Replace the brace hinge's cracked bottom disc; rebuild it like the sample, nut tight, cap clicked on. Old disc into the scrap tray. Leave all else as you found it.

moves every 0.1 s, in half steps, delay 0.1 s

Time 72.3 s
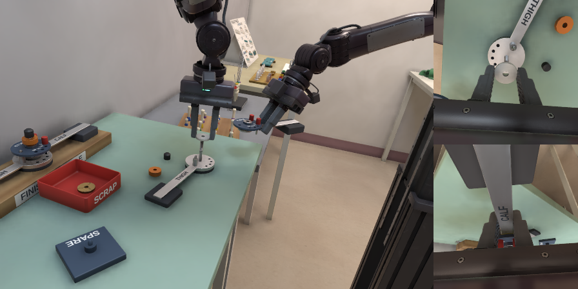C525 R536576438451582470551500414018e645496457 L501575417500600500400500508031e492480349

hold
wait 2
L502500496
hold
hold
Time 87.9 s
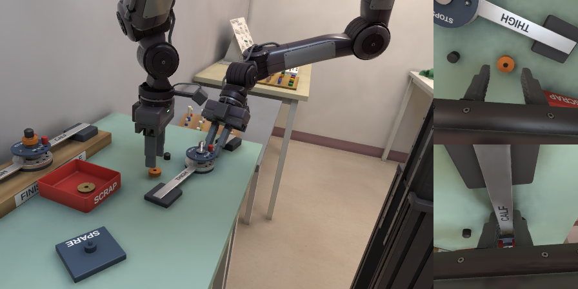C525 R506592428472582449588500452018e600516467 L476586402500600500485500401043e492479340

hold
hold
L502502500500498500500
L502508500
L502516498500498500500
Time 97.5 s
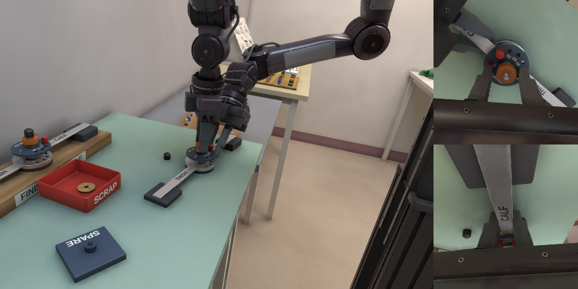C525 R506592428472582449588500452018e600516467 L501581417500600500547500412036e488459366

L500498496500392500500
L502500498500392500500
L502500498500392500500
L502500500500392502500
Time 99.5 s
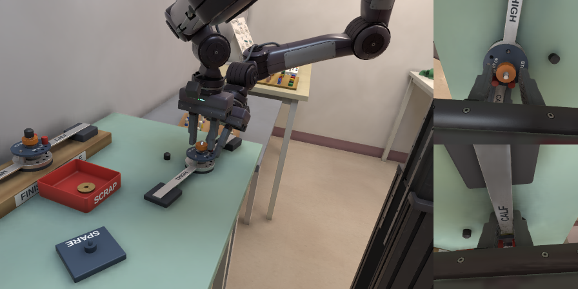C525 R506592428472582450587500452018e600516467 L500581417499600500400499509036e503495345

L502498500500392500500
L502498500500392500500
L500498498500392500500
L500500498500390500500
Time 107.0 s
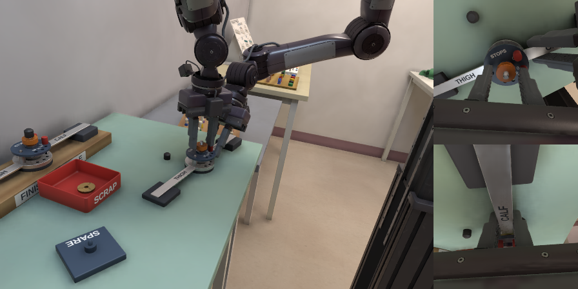C525 R506592428472582450587500451018e600516467 L501581417500600500564500577036e492480351

L500500498500390500500
L500498498500390500500
L502498498500392502500
L502500500500392502500
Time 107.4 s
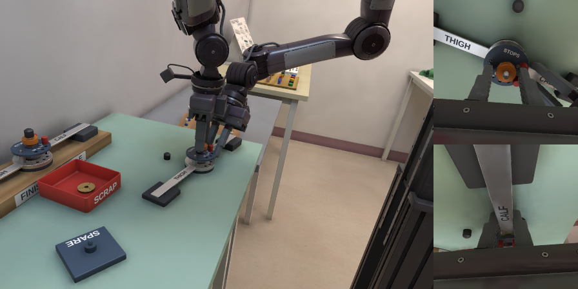C525 R506592428472582450587500451018e600516467 L500581417500600500486500599036e495485348

L502500498500392500500
L502500498500392500500
L502498498500392500500
L502498498500392500500
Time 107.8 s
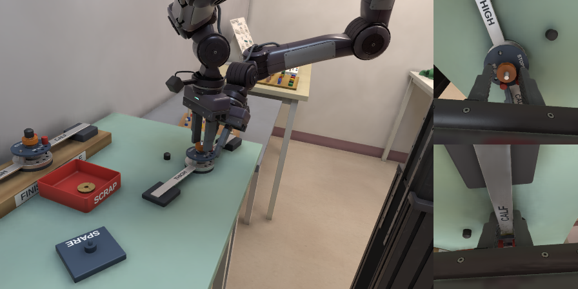C525 R506592428472582450587500451018e600516467 L500581417500600500424500565036e500492345

L502500498500392502500
L502500500500392502500
L502498500500390500500e520520498
L502498498500390500500
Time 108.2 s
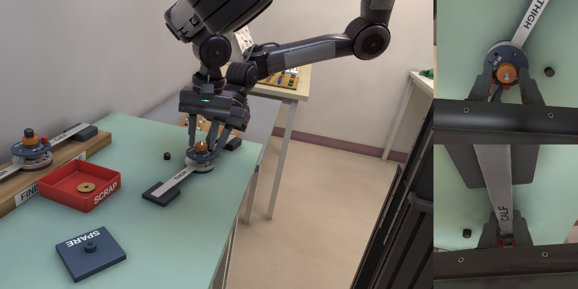C525 R506592428472582450587500451018e600516467 L500581417500600500401500488036e505497344

L502498500500392500500
L502500500500392500500
L502500498500394502500
L502498498500410502500
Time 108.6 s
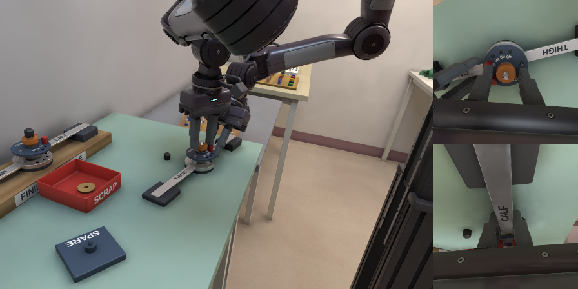C525 R506592428472582450587500451018e600516467 L500581417500600500442500419036e512503344

L502498498500432500500
L500500498500462500500
hold
L502498500
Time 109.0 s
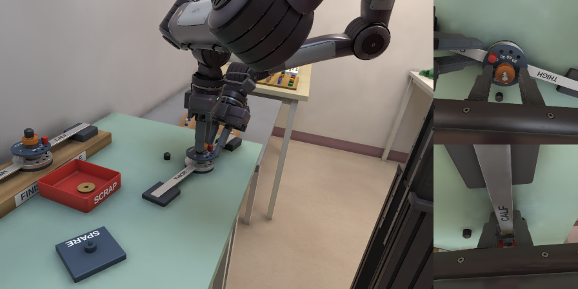C525 R506592428472582450587500452018e600516467 L500581417500600499480499402036e514505344

hold
L502498500502500500464
hold
L502498498500500500500
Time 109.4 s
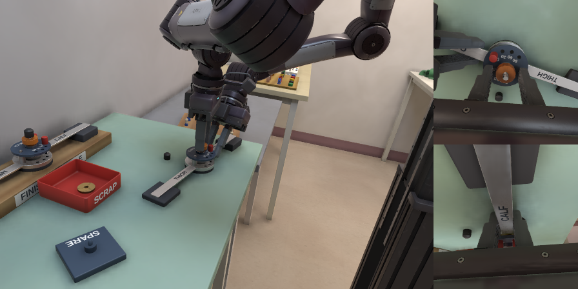C525 R506592428472582450587500452018e600516467 L501581417500600500480500402036e514505344

hold
hold
hold
L500500498500504500500
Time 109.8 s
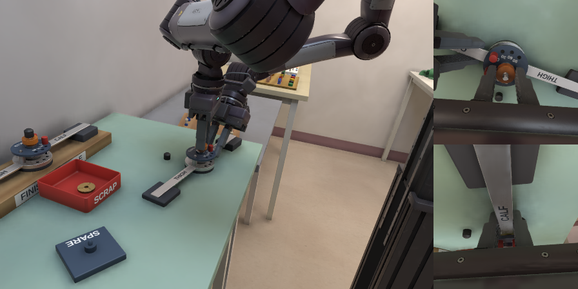C525 R506592428472582450587500452018e600516467 L501581417500600500480500402026e514505344

L500500498500528500500
L500500498500556500500
L500500498500580500500
L500500500500598500500
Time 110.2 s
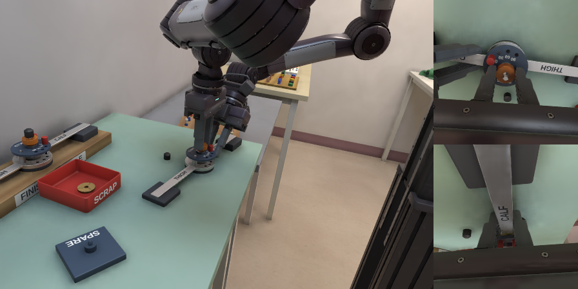C525 R506592428472582450587500451018e600516467 L501581417500600500445500417026e511502344

L500500500500608500500e466472504
L502500500500608500500
L502500500500608500500
L502500500500610500500
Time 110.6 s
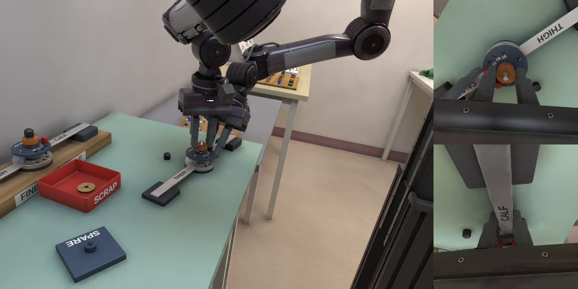C525 R506592428472582450587500452018e600517467 L500581417500600500400500494026e505497344

L504500500500608500500
L504500500500608500500
L504500500500610500500
L504500500500610500500
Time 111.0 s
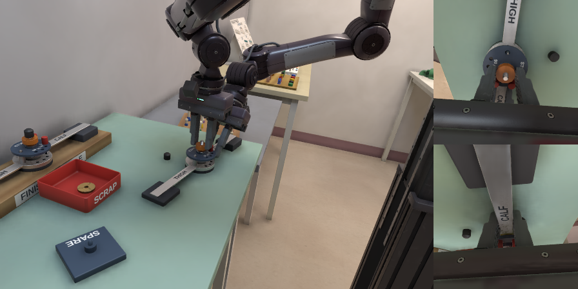C525 R506592428472582450588500452018e600517467 L500581417500600500428500569026e500491346

L504500498500608500500
L504500498500608500500e478466516
L504500498500610500500
L504500498500610500500
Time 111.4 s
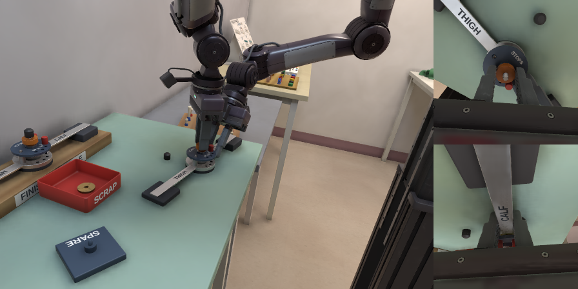C525 R507592428472582449588500452018e600516467 L500581417500600500492500600026e495484348

L504500496498608500500
L502500496498608500500
L502500496498608500500
L502500496500610500500
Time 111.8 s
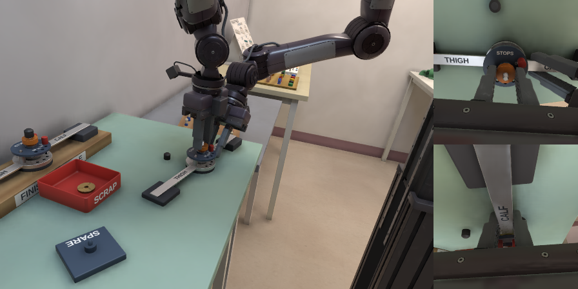C525 R507592428472582449588500452018e600516467 L500581417500600500568500574026e491478352

L502500496498610500500
L502500496498608500500
L500500496500608500500
L500500496500610500500
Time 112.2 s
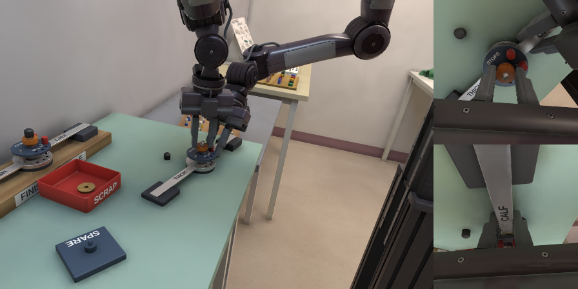C525 R507592428472582449588500452018e600516467 L501581417500600500599500490026e489471356

L500500496500610500500
L500500496500608500500
L498500496500608500500e498476526
L498500498500608502500
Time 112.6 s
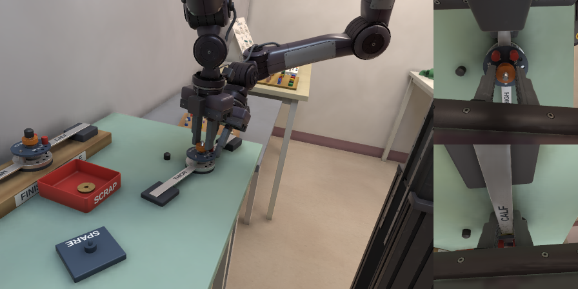C525 R506592428472582450588500452018e600516467 L501581417500600500560500420026e488463361

L498500498500608502500e500472526
L498500498500606502500
L498500500500590502500
L498500502500570502500e512456552
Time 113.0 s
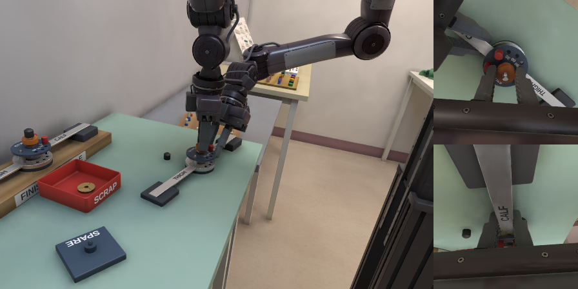C525 R506592428472582450587500452018e600516467 L501581417500600500498500400026e488457367

L498498500500540502500
hold
hold
L500498500500500500510
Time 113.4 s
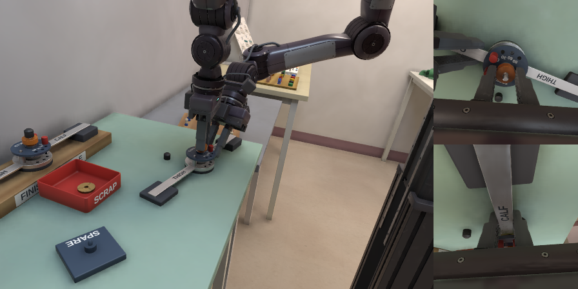C525 R506592428472582450587500452018e600516467 L501581417500600500480500402026e489452372

hold
hold
hold
L500500498500494502500
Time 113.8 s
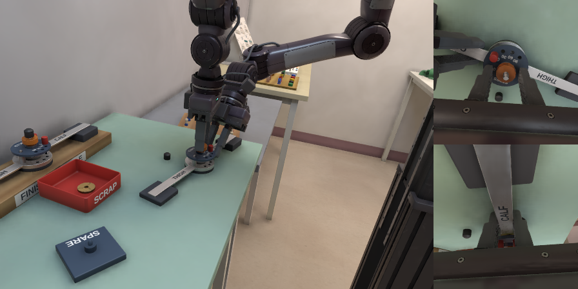C525 R506592428472582450587500452018e600516467 L500581417500600500480500402036e489452372

L502500498500472502500
L502498498500446500500
L502498498500420500500
L502500498500400500500
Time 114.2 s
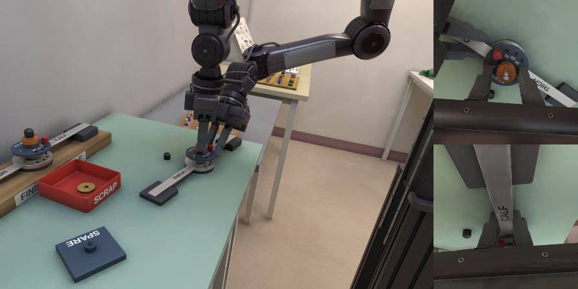C525 R506592428472582450587500452018e600516467 L500581417500600500518500402036e488456369

L502500498502392500500e496552454
L502500498500392500500
L502500496500392500500
L502498500500392502500
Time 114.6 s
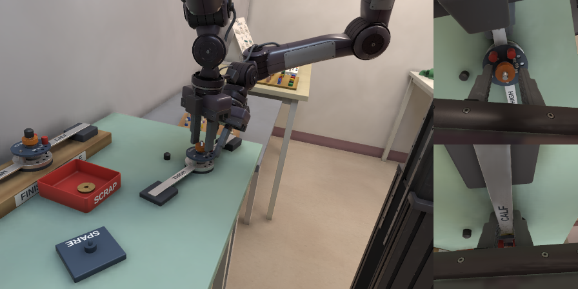C525 R506592428472582450587500451018e600516467 L500581417500600500585500447036e488466360

L502498500500392502500
L502498500500392500500
L502500498502392500500
L500500498500392502500
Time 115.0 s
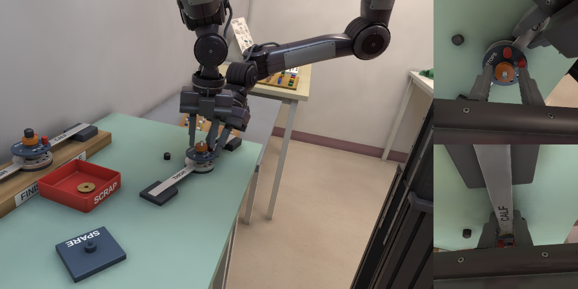C525 R506592428472582450587500451018e600516467 L501581417500600500597500526036e490474354

L502498498500392502500
L502498500500390500500
L502500500500390500500e512524488
L500500498500392502500
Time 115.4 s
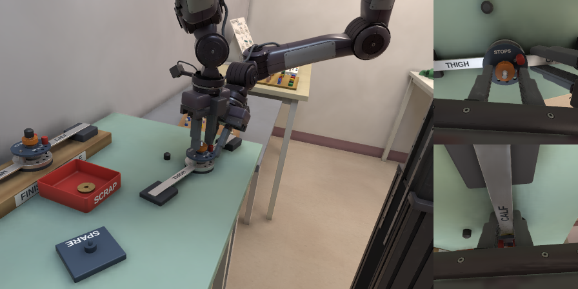C525 R506592428472582450587500451018e600516467 L500581417500600500537500593036e493481350

L502498498500392502500
L502498498500392500500
L502500500500392500500
L502500498500392500500
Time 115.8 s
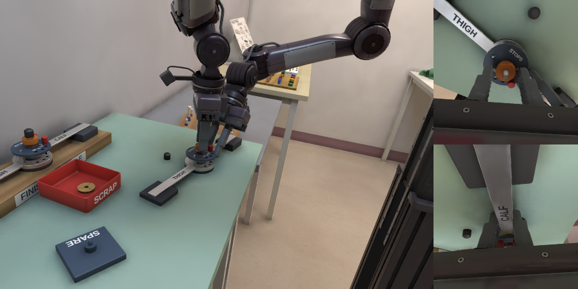C525 R506592428472582450587500451018e600516467 L500581417500600500466500594036e497487347

L502498498500392500500
L500498498500390502500
L502500498500390502500
L502500500500392500500e518522496
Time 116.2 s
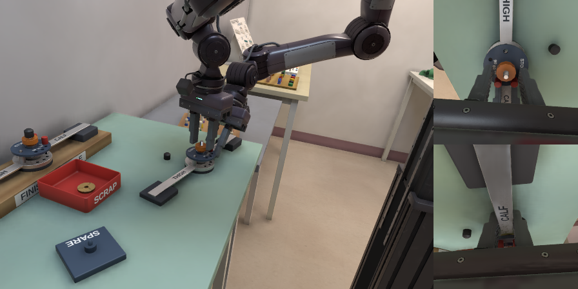C525 R506592428472582450587500451018e600516467 L500581417500600500408500538036e502494345

L502500500500392500500
L502498500500392500500
L502498498500392500500
L502498498500392502500
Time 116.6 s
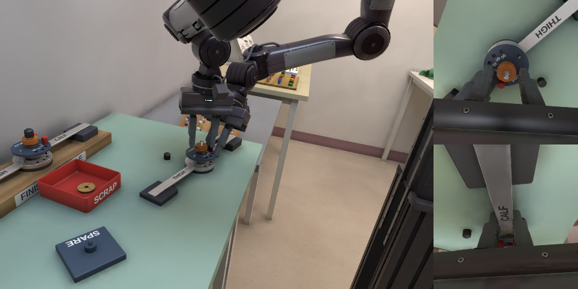C525 R506592428472582450587500452018e600517467 L500581417500600500414500449036e507499344

L502498498500392502500
L502498500500394500500
L502500500500410500500
L502500498500430502500
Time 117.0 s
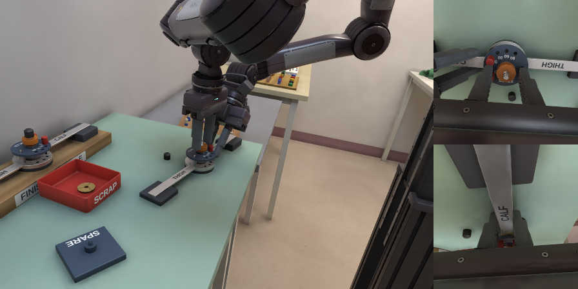C525 R506592428472582450587500452018e600517467 L500581417500600500464500407036e513504344

L502498498500462502500
hold
hold
hold
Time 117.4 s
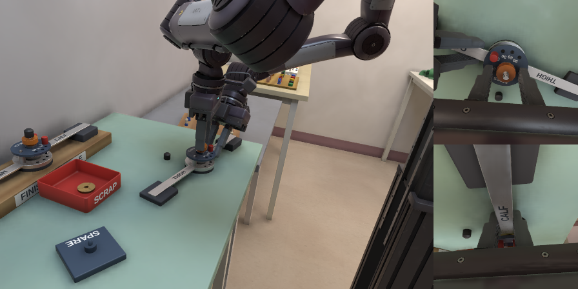C525 R506592428472582450587500452018e600517467 L500581417500600499480499402036e514505344

L500500498500500500464
hold
hold
hold
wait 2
